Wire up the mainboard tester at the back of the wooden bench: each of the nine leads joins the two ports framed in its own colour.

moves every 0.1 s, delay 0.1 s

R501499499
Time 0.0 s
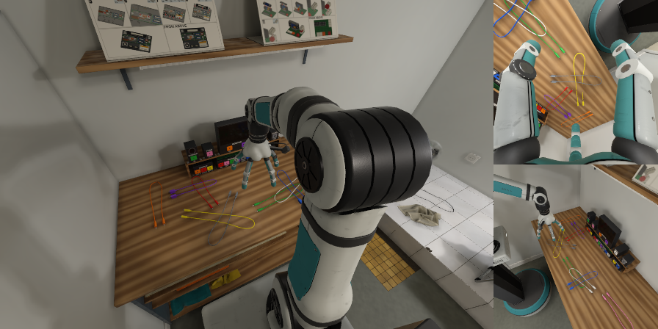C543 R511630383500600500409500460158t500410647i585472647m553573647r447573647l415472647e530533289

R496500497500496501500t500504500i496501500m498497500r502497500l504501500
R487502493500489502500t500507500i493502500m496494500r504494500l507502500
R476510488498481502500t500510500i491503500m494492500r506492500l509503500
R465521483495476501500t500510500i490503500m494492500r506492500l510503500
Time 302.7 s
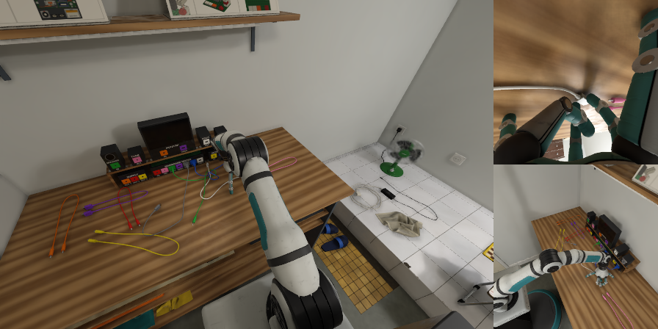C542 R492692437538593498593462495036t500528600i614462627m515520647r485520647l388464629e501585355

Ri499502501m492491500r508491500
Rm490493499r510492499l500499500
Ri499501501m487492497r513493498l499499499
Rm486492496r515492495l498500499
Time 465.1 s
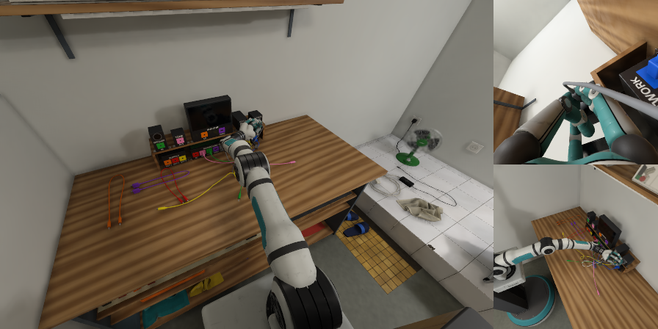C543 R526647492566499575425499566024t500528600i510498647m511513647r490513646l490498647e513606356

R500498501500497501500
R500498501500496500500
R499499501500495500500i495501499m496499499r503498501l505500500
R499498502500496500500i493501498m494498498r505497501l507500499
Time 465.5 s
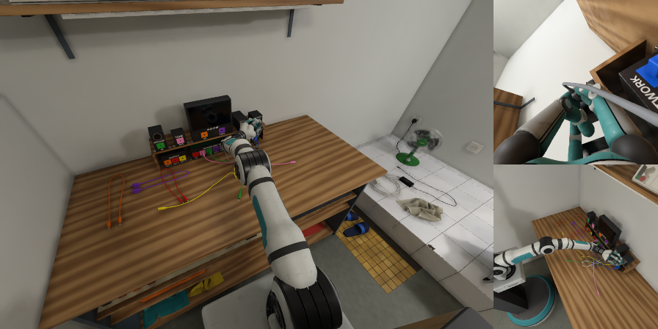C543 R526647492563499577423499563024t500528600i510497647m511512647r490512646l490497647e513604356

R499498502500497500500i491502497m491498498r507497501l510501499
R499499502i488504494m488499497r509498499l513503495
Ri485507492m486500497r511500497l516505492
Ri483509488m485502495r512504495l516506490
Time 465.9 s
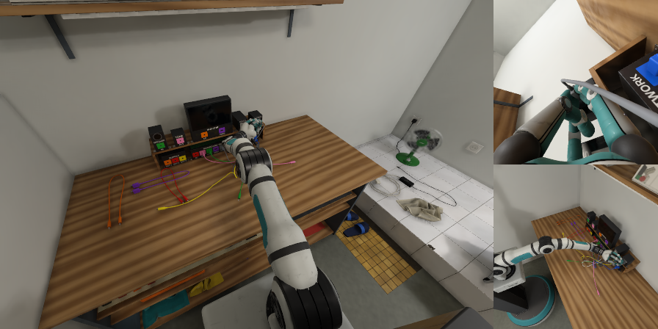C543 R525647493561499579421499561022t500528600i511495649m511510647r489509649l489495650e514602356

hold
hold
Ri496502497m497501499r504501498
Ri494502495m496501498r506501497
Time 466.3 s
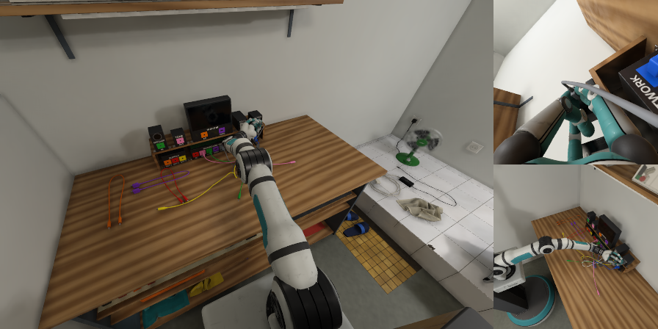C543 R525647493561499579421499561023t500528600i510497648m510512647r489511647l489497649e514602356

R497499500i492503493m494501497r509501496
R496499499i487504491m490501497r510501497
R496499500i482505490m486501497r511501498
R495499500i481504490m483500496r512500498
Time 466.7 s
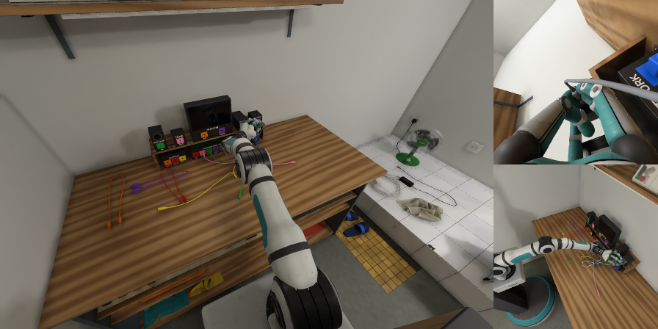C543 R525647493561499579421499561024t500528600i513497647m512512647r491512646l492496648e514602356

R495499501500498500500
R495499502500497500500
R495499503i493503498m495500499r502500499
R495499503i490504496m493501497r504500498
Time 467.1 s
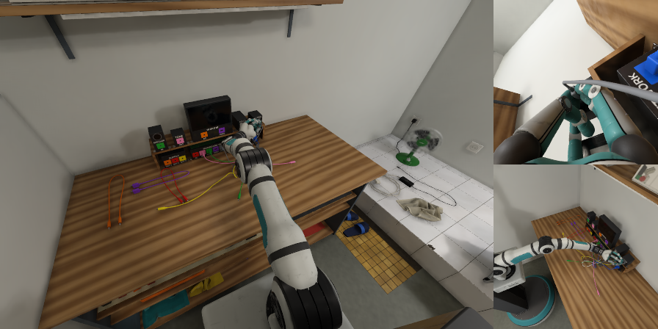C543 R519648493561499579421499561022t500528600i511495648m511511647r490511647l491495649e506602356

R495499503i487507494m491502497r506501498
R496499502i482508490m488505496r507504498
Ri481508489m485508496r509506498
Rm484509496r511508498
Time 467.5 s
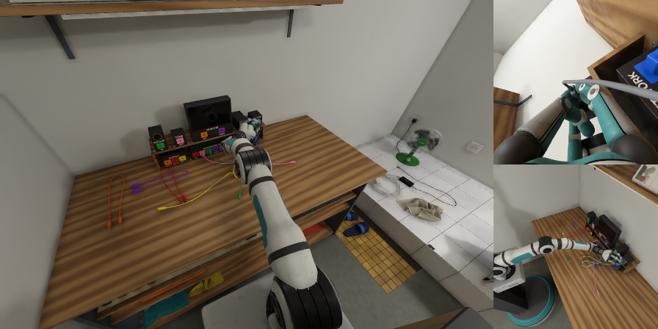C543 R518648493561499579421499561021t500528600i511496649m511509646r490510646l491495649e506603356

hold
hold
R495498503500496501500m498501501r503501501
R495498502500493501500m496502502r506501501
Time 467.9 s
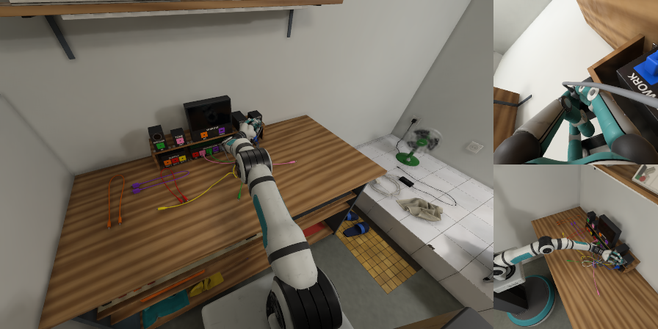C543 R518648493561499580420499561023t500528600i511498649m510511646r489511646l490497649e506602356

R494498502500493500500m495503502r508502501
R496498502500493500500m492504501r511503500l515506491
R498498501500493500500m490506500r512505499
R500498502500495500500m490507499r512505498
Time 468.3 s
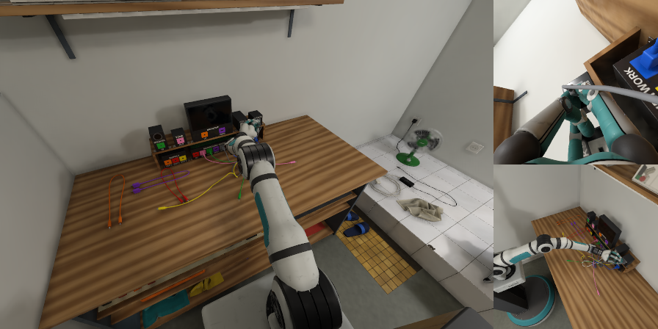C543 R517648493552500586414499552021t500528600i511497649m508511648r492511648l490496649e508597355

R499498503500497500500
hold
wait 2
Rm503500499r498500498
Rm504499499r496501498
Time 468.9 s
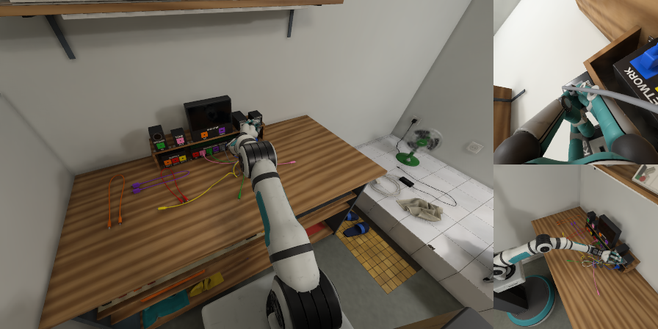C543 R517648493549500587413500549020t500528600i511497649m506512647r493511648l490496649e509595355

Rm506499498r494502498
Rm507501500r496502499
R500498502501499500500m508502502r497503502
R501498502501494500500m506504504r499504504
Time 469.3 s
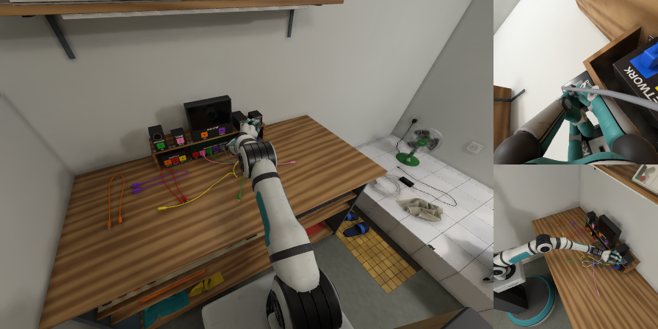C543 R517648493549500587413500549021t500528600i511498649m509510644r490510644l490497649e509595355

R502498501500489501500
R503498501500486501500
R503499501500485500500
R503499501500485500500m494500499r503499499
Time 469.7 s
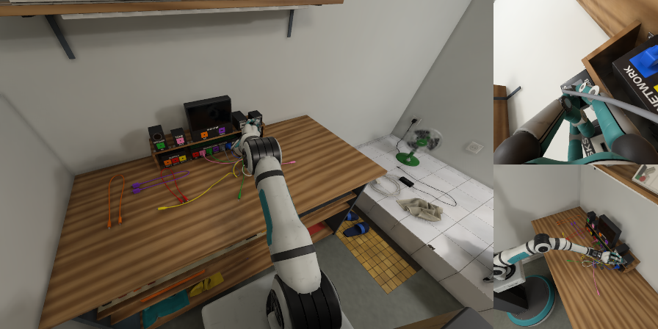C543 R517648493537500593407499537025t500528600i511498649m513512647r490512647l490497649e512590353

R503498502500485500500m489499498r505498498
R502498502500485500500m492498499r503498499
R502498501500486500500m498498499r500499500
R501499502500491500500i483504490m502498500
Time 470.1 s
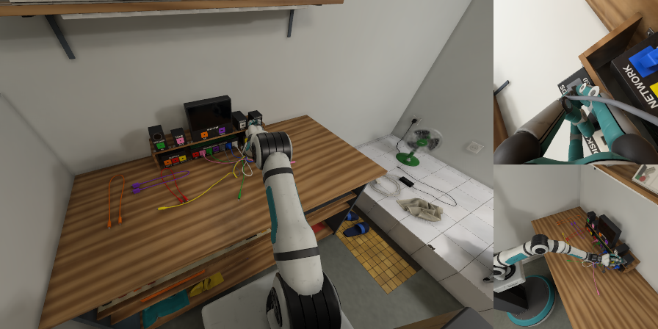C543 R518648493517500599401499517021t500528600i511499649m506513647r492512646l490498649e519585352

hold
R499499503
hold
hold
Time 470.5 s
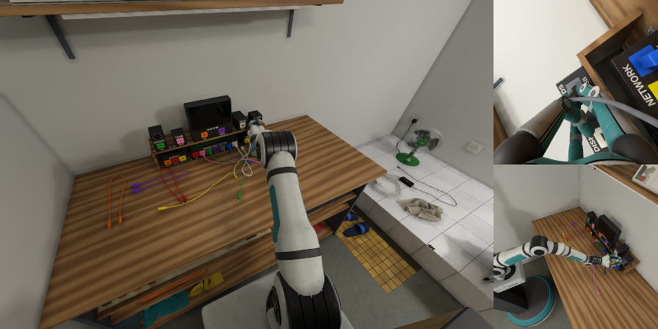C543 R518648494509500600400499509022t500528600i510499649m507513647r492512647l490498649e521584353

hold
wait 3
R500498503
hold
R501499504
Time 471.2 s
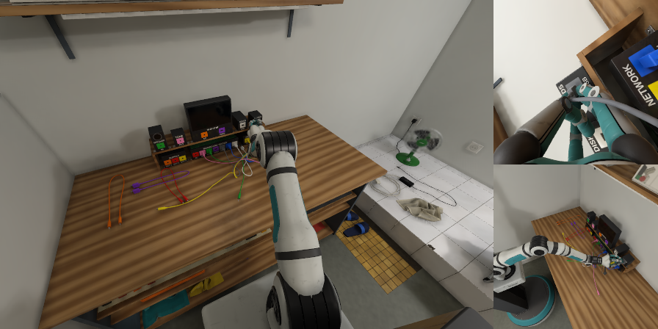C543 R518648494509500600400499509022t500528600i510499649m507513647r492512647l490498649e521584353

hold
R500499505
R500498506
R499498506m502499500
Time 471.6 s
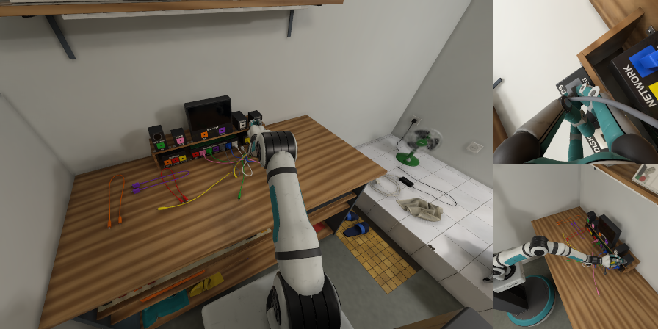C543 R518648494509500600400499509022t500528600i510500648m507512647r492512647l490498649e521584353

Rm503499499
R499498506m504498500
Rm503499500
Rm501499500r499500500
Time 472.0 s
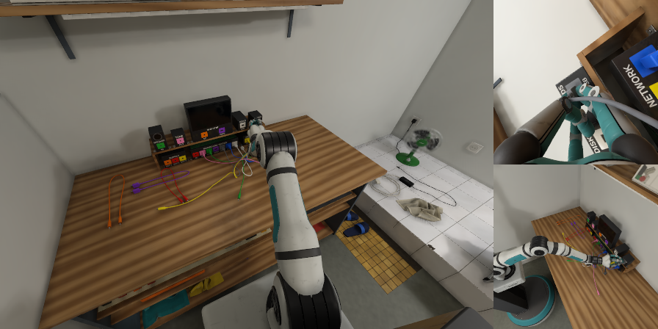C543 R518648495509500600400499509021t500528600i510499648m508512646r492511646l490498649e521585353

Rm501500501r498500501
hold
Rr500501500
Rr500501501
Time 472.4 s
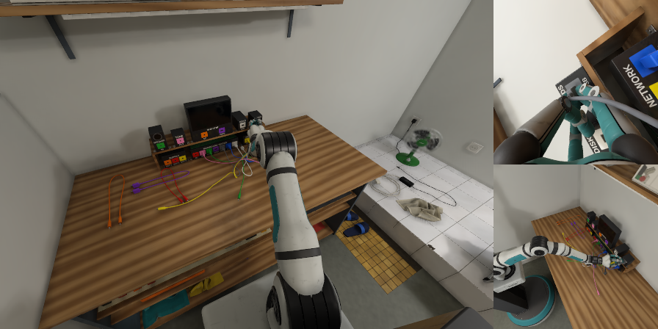C543 R518648495509500600400499509021t500528600i510499648m507511646r492511646l490498649e521585353

Rm503500502r499502501
Rm504501502
R500498505m505501503r499503502
R500498503m506501503r499504502
R500498502
R500499502
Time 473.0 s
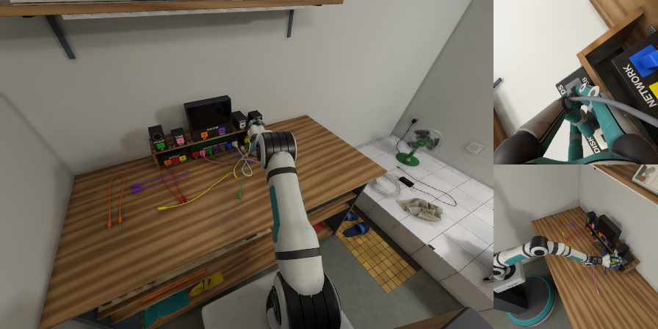C543 R518648495509500600400499509020t500528600i510499648m507511647r492511646l490498649e521585353

hold
hold
hold
Ri503499501m502501500r499500500l497499501
Ri505498500m503502499l495498500
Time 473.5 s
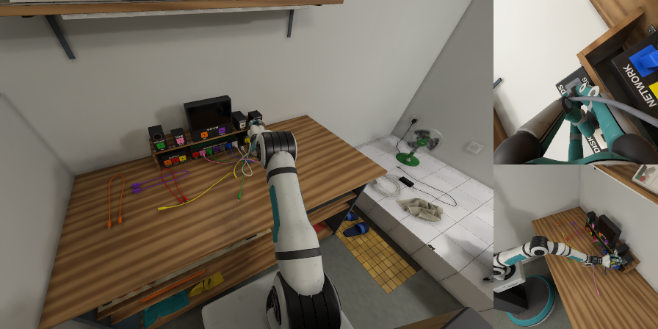C543 R518648494509500600400499509021t500528600i510499649m507511647r492511647l490498649e521584353

Ri506498501l494498501
Ri503500500m504503500l495499500
Ri499501500m504504502r498504502l500501500
Rm503504504r498505503l503501500
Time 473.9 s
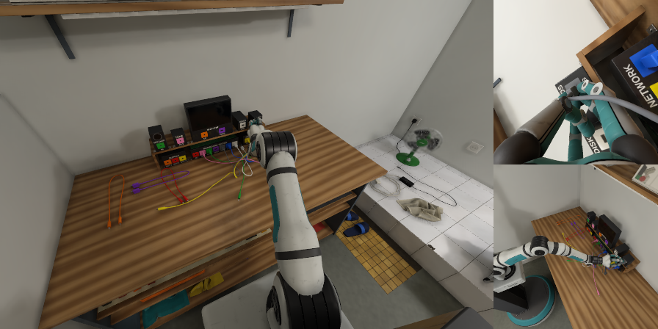C543 R523647495507500600400499507020t500528600i515497649m509511645r492510646l484496649e529584353

R501499500
Ri498501499m499500502r499502501
Rm498501502r499503501
Rm498501502
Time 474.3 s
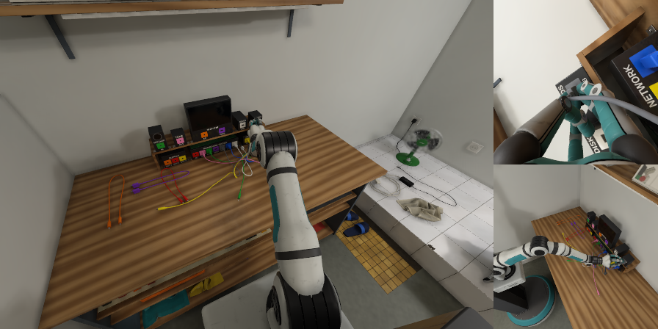C543 R524647495507500600400499507020t500528600i514498649m509511646r492511646l487497650e529584353

Ri499501500m498503502r499504502
Rm500505502
Rm501506502r500505503
R499498500
R498498498
R498498497501504500500
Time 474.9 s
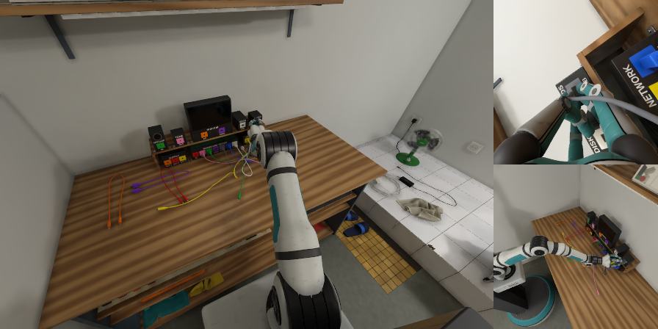C543 R523647494507500600400499507021t500528600i513498649m507511647r492511647l487497650e529584353

R498498495501508500500m502500499r499500499
R498498494500513500500i498501499m502499498r498498498
R499499493500517500500i496501498
R498499493500519500500i495501498m500499500r500499500
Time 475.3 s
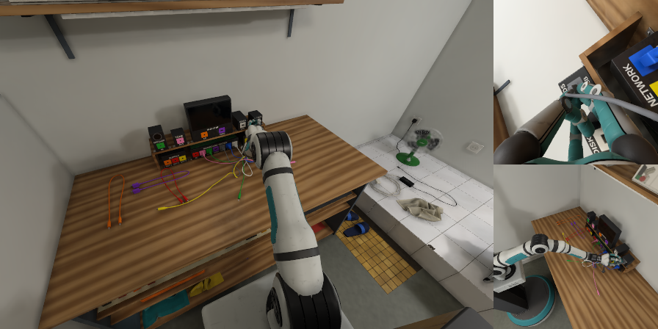C543 R523647492521499598402499521022t500528600i514498649m509512646r491511646l487497650e526584352

R499499494500519500500i494501497
R499499496500512501500i500499499l499500499
R500499498i503497498l499499498
Ri503498499l496498499
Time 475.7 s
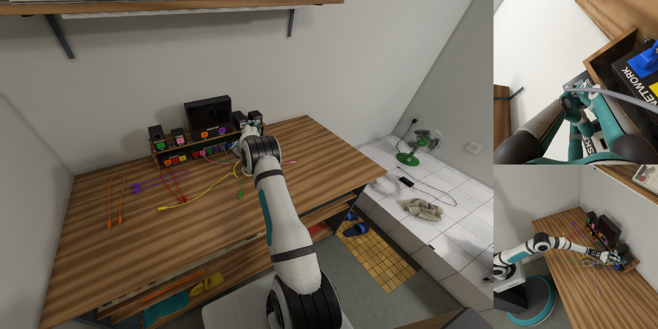C543 R523647490541500591409499541022t500528600i511498648m509512647r491511647l486497649e519588352

Ri502499500l499499498
Rl500500499
Ri501499500m503504500r497504500l501500499
Rm506508500r494509500l499500500
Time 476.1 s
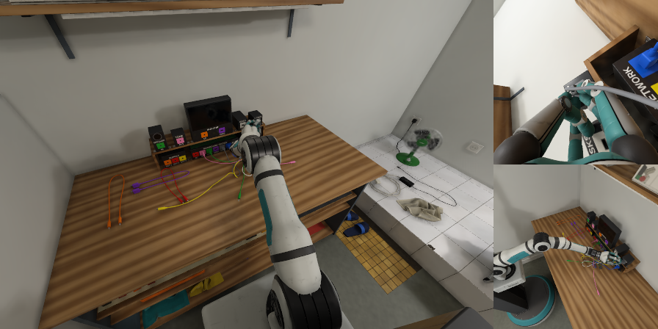C543 R523647490541500591409499541021t500528600i514496648m509511647r492511647l485496647e519588352

Ri501499499
hold
hold
hold
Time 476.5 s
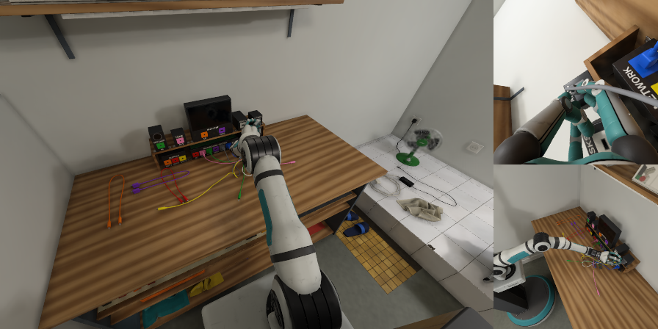C543 R523647490541500591409499541035t500528600i515495647m514519647r486520647l485496647e519588352

hold
Rl500500499
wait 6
R500499499
hold
hold
R503499498
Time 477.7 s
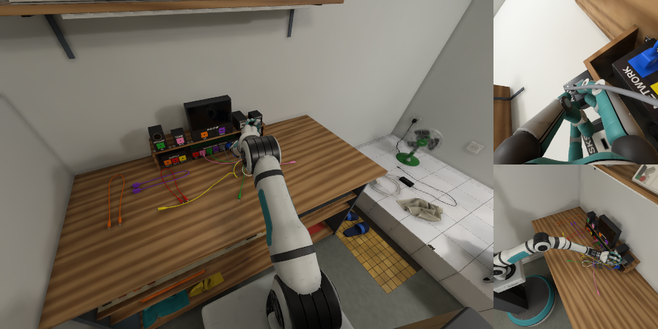C543 R523647490541500591409499541035t500528600i515495647m514519647r486520647l485496646e519588352

R505499498
R506499498
R505499498
R504499498
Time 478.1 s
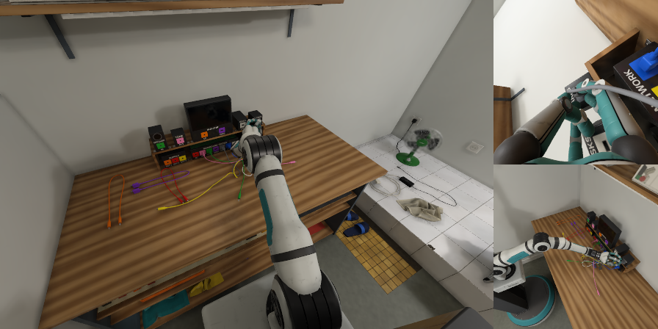C543 R525647490541500591409499541035t500528600i515495647m514519647r486520647l485496646e519588352

hold
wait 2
Ri491503499m498497500r503497500l509503499
hold
Rr502497500
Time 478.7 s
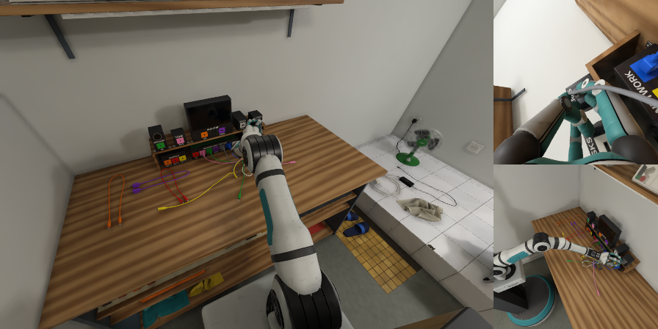C543 R525647490541500591409499541035t500528600i515495647m514519647r486520647l485496646e520587352

Ri494502498l506501498
Ri491502496l510502496
Ri488503494l513502494
Ri485503491l516503492
Ri483504489l519503490
Ri481504487l521503487
Ri480504486l521503485
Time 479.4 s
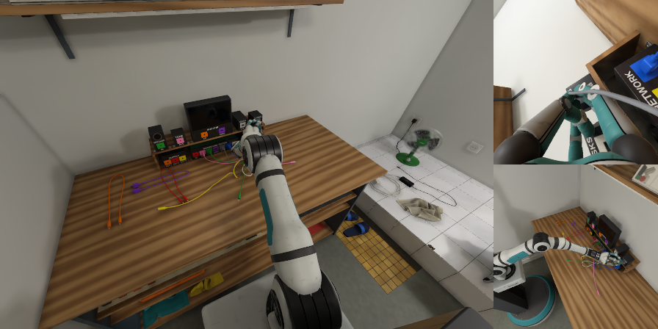C543 R525647490541500591409499541030t500528600i509498647m512517647r488517647l491498648e520587352

hold
hold
R501499501
hold
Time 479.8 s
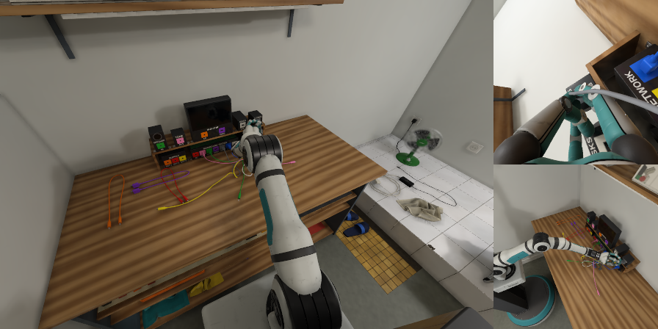C543 R525647490541500591409499541030t500528600i509498647m512517647r488517647l492498647e520587352

R502498502
R502498503
R501499503i496500498l503500498
R499499503i493500496l504500497
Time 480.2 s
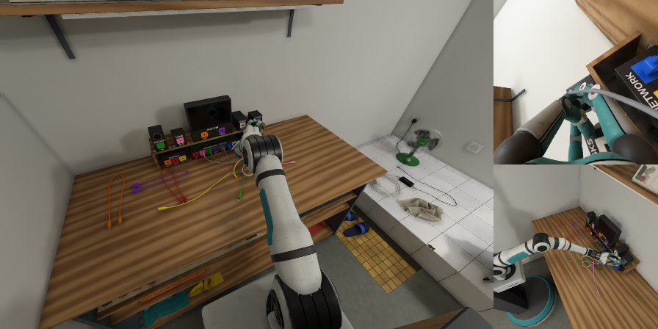C543 R526647490541500591409499541030t500528600i509498647m512517647r488517647l492498647e520588353

R498498504i490501495l507501496
R498498504i486503492l510504494
R498498504i484507490l513507492
R498498505i482510488l515510490
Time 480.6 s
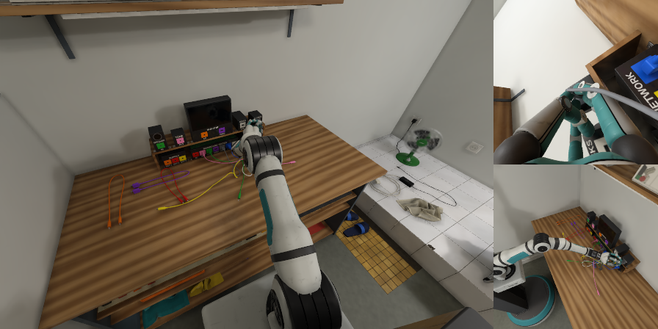C543 R520648491543500590410499543030t500528600i509494647m512517647r488517647l491494647e512589353

R498498505
R498499504
R498498504
hold
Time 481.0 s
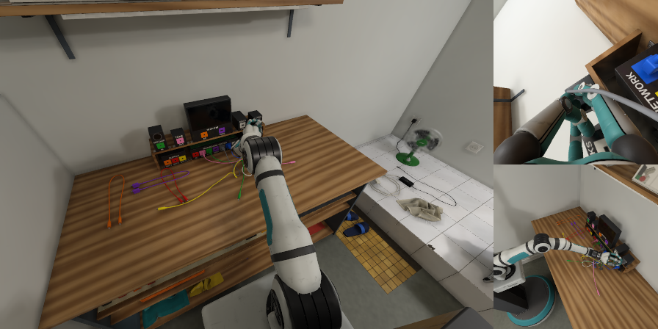C543 R520648492543500590410499543030t500528600i508497646m512517647r488517647l490497647e512590353

hold
hold
hold
R498498501
R500498499
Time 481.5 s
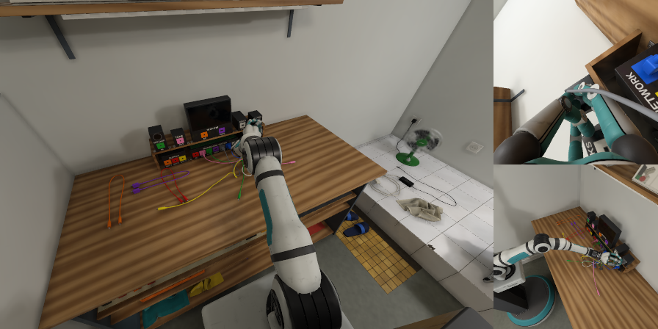C543 R520648492543500590410499543030t500528600i508496646m512517647r488517647l490497647e512590354

R501498498
R501498497
hold
hold
